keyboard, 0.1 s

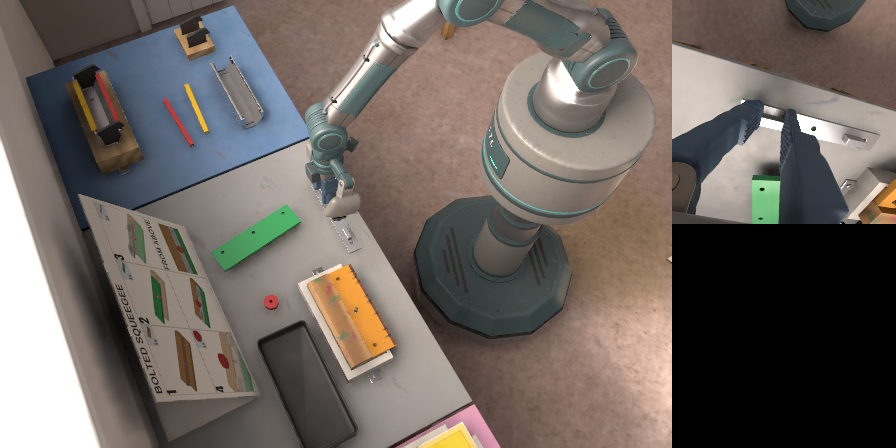R -5 1244 731, 1 100 -4, 45 -4 -89, 27. Base. Camera 2111, 1 88 47, 100 -1 0

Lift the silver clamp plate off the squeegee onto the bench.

> q1 z10
